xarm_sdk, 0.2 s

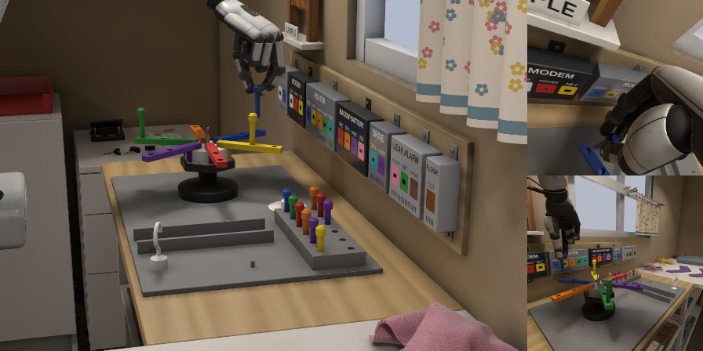R 699 112 229, -2 -1 -100, 82 -58 -1, 7, tips 21 50 176, 34 76 178, 9 80 178, -14 61 80, -31 59 72. Base. Camera 243 -1760 583, 23 93 -28, 97 -24 0
arm.set_servo_cartesian([699.4, 112.5, 228.8, -179.2, 1.0, 54.9])
arm.set_gripper_position(46)
arm.move_thumb(21.0, 49.7, 176.3)
arm.move_index(33.9, 76.1, 177.6)
arm.move_middle(8.5, 80.5, 178.0)
arm.move_ring(-14.2, 60.6, 79.7)
arm.move_little(-31.0, 58.9, 72.4)
base.move(0.0, 0.0, 0.0)

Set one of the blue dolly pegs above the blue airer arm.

arm.set_servo_cartesian([701.6, 112.8, 208.6, -178.1, 1.8, 54.9])
arm.set_gripper_position(0)
arm.move_thumb(20.4, 56.4, 174.4)
arm.move_index(33.5, 74.4, 177.0)
arm.move_middle(8.3, 74.9, 175.7)
arm.move_ring(-14.7, 60.6, 79.9)
arm.move_little(-30.3, 58.9, 72.4)
